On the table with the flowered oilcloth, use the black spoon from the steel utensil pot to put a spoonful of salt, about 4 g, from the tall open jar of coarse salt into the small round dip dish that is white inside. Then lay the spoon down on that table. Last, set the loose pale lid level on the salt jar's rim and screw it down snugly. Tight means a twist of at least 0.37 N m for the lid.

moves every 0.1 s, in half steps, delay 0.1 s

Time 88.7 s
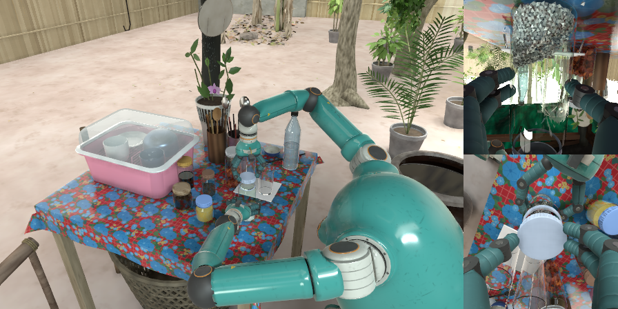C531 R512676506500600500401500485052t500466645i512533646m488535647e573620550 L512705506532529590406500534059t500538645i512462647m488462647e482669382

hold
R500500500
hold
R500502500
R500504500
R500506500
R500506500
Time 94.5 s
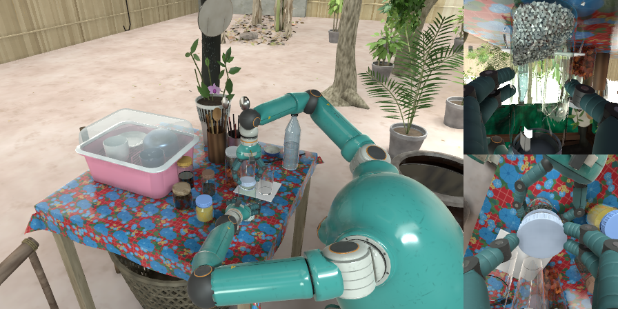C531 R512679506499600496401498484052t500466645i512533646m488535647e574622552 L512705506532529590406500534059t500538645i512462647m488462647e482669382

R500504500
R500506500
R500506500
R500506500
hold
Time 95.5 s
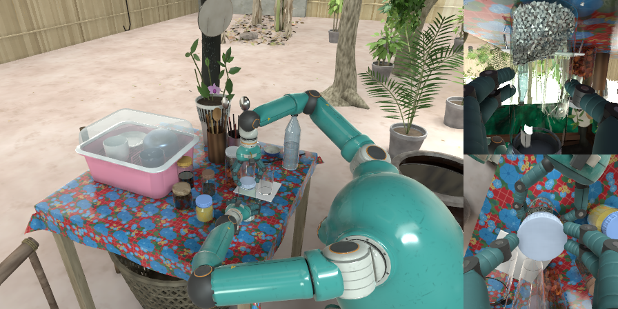C531 R512680505499600497401499484052t500466645i512533646m488535646e573623552 L512705506532529590406500534059t500538645i512462646m488462647e482669382

R500506500504500496500
hold
R500500500500500500500
R500500502498500500500
hold
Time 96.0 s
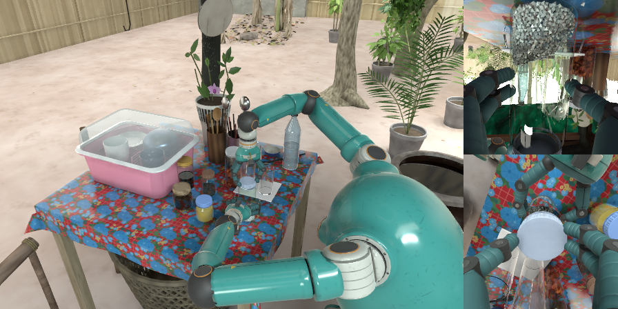C531 R512680505501600499401501484052t500466645i512533646m488535646e572622551 L512705506532529590406500534059t500538645i512462646m488462647e482669382

hold
hold
hold
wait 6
R500502500500520500500
R500504500500556500500
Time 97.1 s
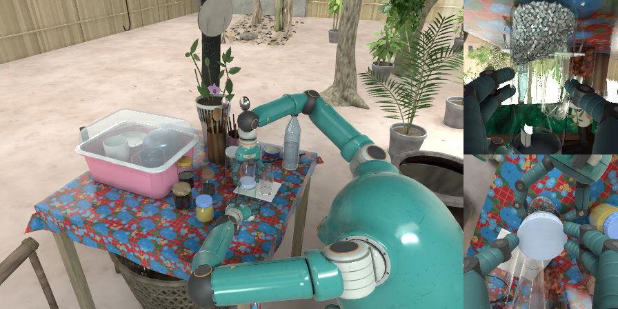C531 R512680505501600499401501484052t500466645i512533646m488535646e572622551 L512705506532529590406500534059t500538645i512462646m488462647e482669382

R498504500500582498500
R498504500500590498500
R498504500500592498500
R500506500500590498500
R500506500502592498500
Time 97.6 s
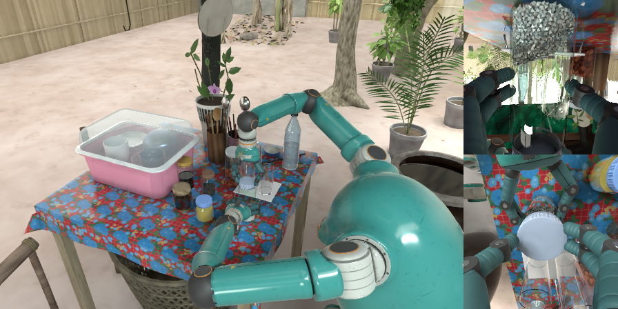C531 R512680505501600498414501551052t500466645i512533646m488535646e572621551 L512705506532529590406500534059t500538645i512462646m488462647e482669382

R500504502502592498500
R498504502500592500500
R498506502500590500500
R500506502500592498500
R500506502502592498500
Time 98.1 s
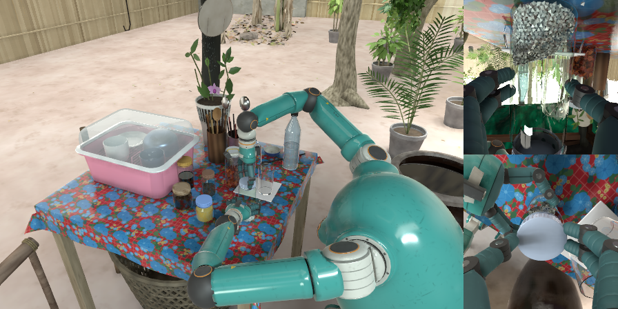C531 R512680505501600499481502598052t500466645i512533646m488535646e572620550 L512705506532529590406500534059t500538645i512462646m488462647e482669382

R500506502502592498500
R502506502500592498500
R502506502500592500500
R502506502502592500500
R502506502502590498500
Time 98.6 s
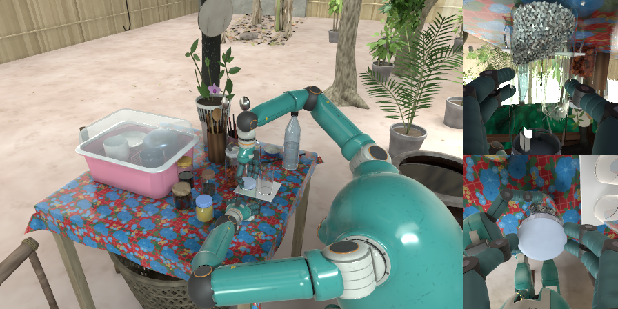C531 R511681506501600498561501579052t500466645i512533646m488535646e573618549 L512705506532529590406500534059t500538645i512462646m488462647e482669382

R502506502502590498500
R502508502502592498500
R502506502500592498500
R502506502500592498500
R502506500502592498500
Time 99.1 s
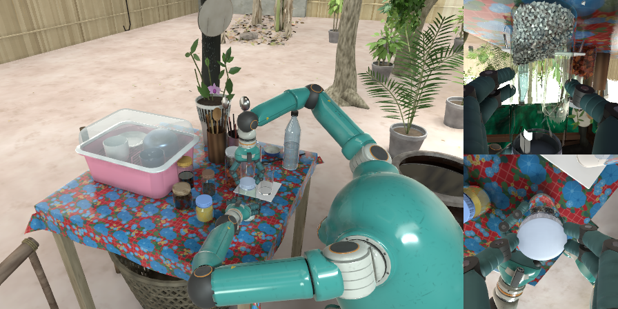C531 R512681506500600498600500507052t500466645i512533646m488535646e574616549 L512705506532529590406500534059t500538645i512462647m488462647e482670382

R502506500502592496500
R502504500500572498500
R502504500500534498500
hold
R500506500500502498500
